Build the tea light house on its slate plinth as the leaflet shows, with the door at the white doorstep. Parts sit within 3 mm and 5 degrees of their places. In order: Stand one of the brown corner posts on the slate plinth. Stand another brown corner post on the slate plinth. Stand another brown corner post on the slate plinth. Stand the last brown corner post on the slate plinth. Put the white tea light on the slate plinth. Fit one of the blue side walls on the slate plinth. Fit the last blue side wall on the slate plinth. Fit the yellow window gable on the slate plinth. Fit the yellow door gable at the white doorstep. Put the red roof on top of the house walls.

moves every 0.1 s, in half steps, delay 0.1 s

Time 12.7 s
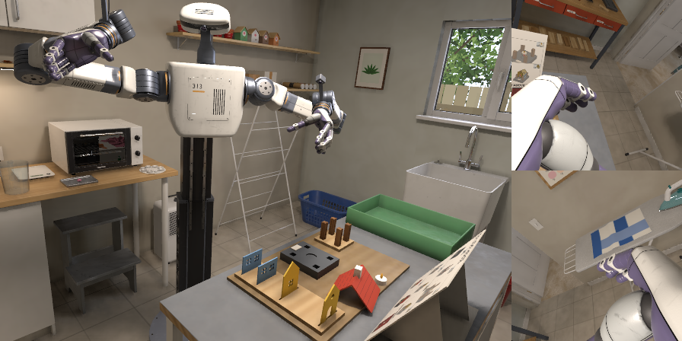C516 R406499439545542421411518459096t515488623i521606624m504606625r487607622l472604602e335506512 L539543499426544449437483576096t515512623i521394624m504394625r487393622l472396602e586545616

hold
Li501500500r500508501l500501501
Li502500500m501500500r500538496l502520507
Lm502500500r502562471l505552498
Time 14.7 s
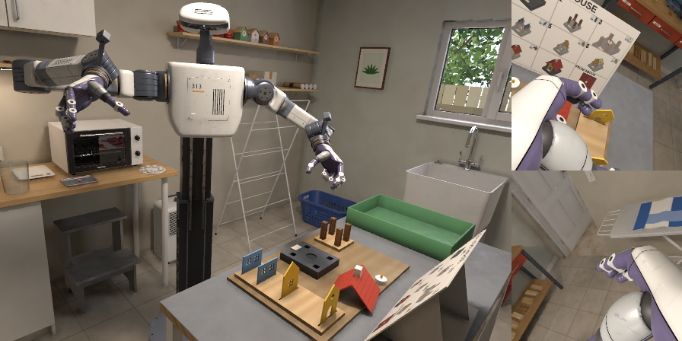C516 R418533432572551453442507419096t515488623i521606624m504606625r487607622l472604602e329517519 L560579503456548424411465530069t515496624i524412626m507412625r490460566l478461559e575563627

R503626492499458512500 L549598556514456502500t500495500i500504500m500505500e453542541
R502626495499458512500 L547594564515456499500t500489500i500510500m500505500
R502626495499458512500 L542590573514458497500t500495500i500504500m500505500
R502626495500458513500 L539586581514458497500t500489500i500510500m500511500
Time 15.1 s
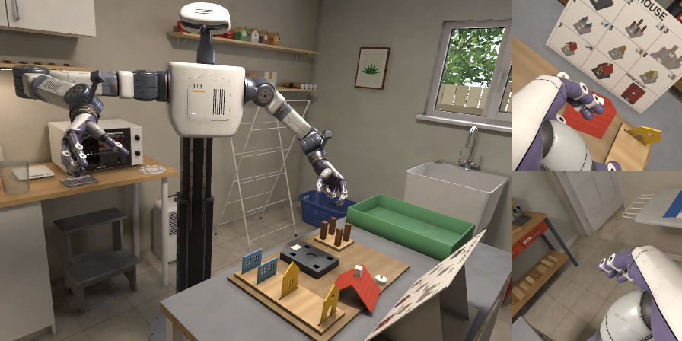C516 R419556432578557473466503406096t515488623i521606624m504606625r487607622l472604602e327520521 L570597514478555419407463501052t515487624i524421626m506418625r490460566l478461559e566570635

R505626491500458513500e517508472 L536582587515458495500t500493499i500504499m500505499e442528550
R505616493499462512500e523502465 L534578593515460495500t500498500i500505500m500503500e444522549
R505602493498466510500 L532570598516460492500t500497500i500502500m500503500e444516549
R502574495499476507500 L528566604515462490500t500490499i499506499m500506499r500500499e439514552
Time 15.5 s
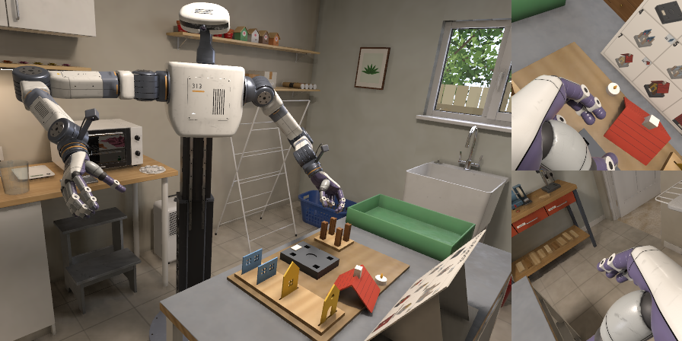C516 R420579432578563493490501400096t515488623i521606624m504606625r487607622l472604602e331521515 L577612532500563422409468473040t515481624i524427626m506425625r490460566l478461559e555575645

R498538496 L524558609516462488500t500497500i500501500m500503500r500500501e440506551
R497510499499496503500 L519550613515464486500t500491498i500505499m500505499r500500499e434506552
L516544616515466486500t499504501i501498501m500499501r500500501e412514552
L514538620517468485500e405512553
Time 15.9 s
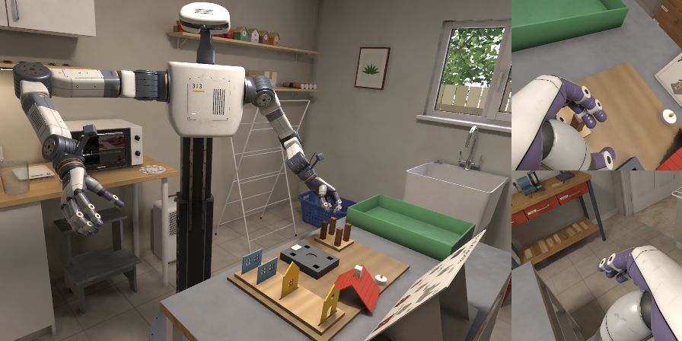C516 R420584431577564497496500400096t515488623i521606624m504606625r487607622l472604602e334519512 L582622553523569431416479450028t515474623i524431625m506430625r490460565l478461559e542576655

L510532622518468482500t500505501i500497500e397508548
L507526621517470481500e396502542
L506528617517472481500e388504534
L505536598515476484500e398510518
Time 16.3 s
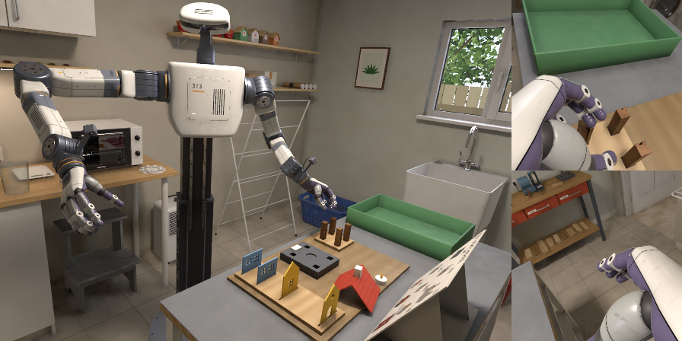C516 R420584431576564497496500400096t515488623i521606624m504606625r487607622l472604602e334519512 L584628576543572446425494434035t515478624i524428625m506428625r490460566l478461559e523577663

L502552564509484491500
L501550529505492496500
L499534507
L500512500
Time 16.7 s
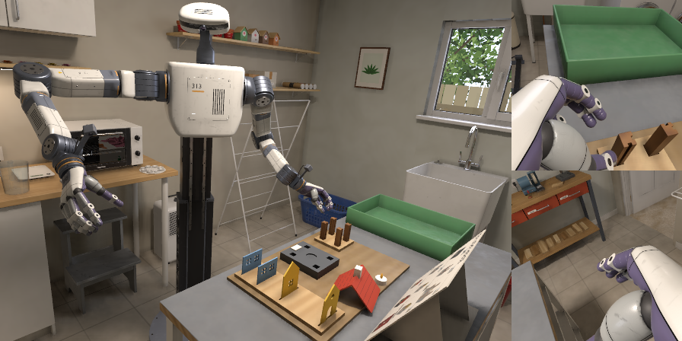C516 R420584431576564497496500400096t515488623i521606624m504606625r487607622l472604602e333519512 L585636585550572452430501428035t515478624i524428625m506428625r490460566l478461559e513579663

hold
hold
hold
hold
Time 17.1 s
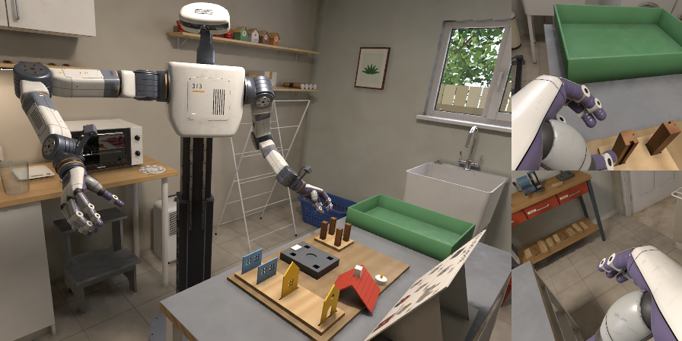C516 R420584431576564497496500400096t515488623i521606624m504606625r487607622l472604602e333519512 L585636585550572452430501428035t515478624i524428625m506428625r490460566l478461559e513579663

L510518488
L519536480
L527554469e521534461
L529558468t500496500i500504500m500504500e522534458
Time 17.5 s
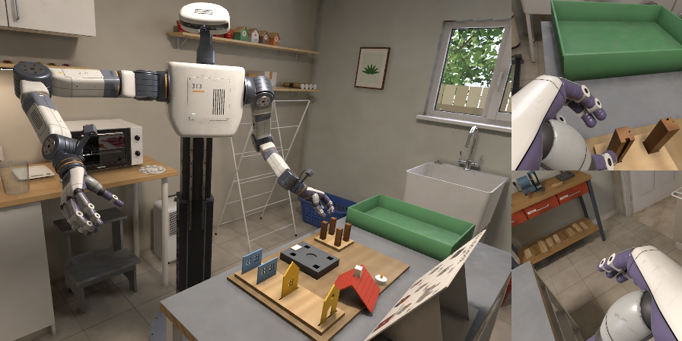C516 R420584431576564497496500400096t515488623i521606624m504606625r487607622l472604602e334519512 L587641582550572452430500428035t515478624i524428625m506428625r490460566l478461559e515583658

L526552472e521528461
L521540479t500498500i500499500m500501500e514522469
L513522489t500494499i500501500m500503499r500500499l501499499
L505510496t499500500i500499500m500501500r499500500l501500500
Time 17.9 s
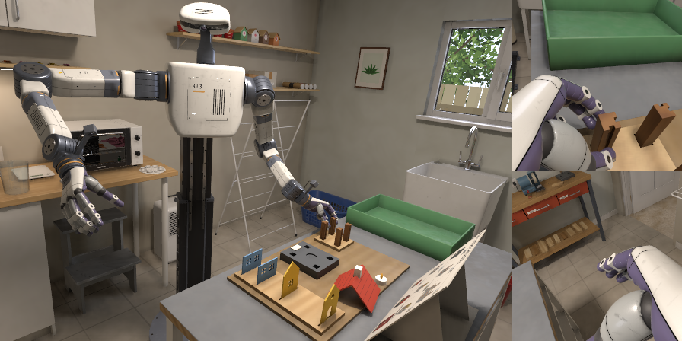C516 R420584431576565497496500400096t515488623i521606624m504606625r487607622l472604602e333519512 L592650577550572452430500428028t515474624i524430625m506431625r490460566l479461559e518587652

L500502500500500500500t500497499i500502500m500503499r500500499
Lt500497500i500504500m500504500r500500501l500500501
Lm500504500
Li500504500m500504500
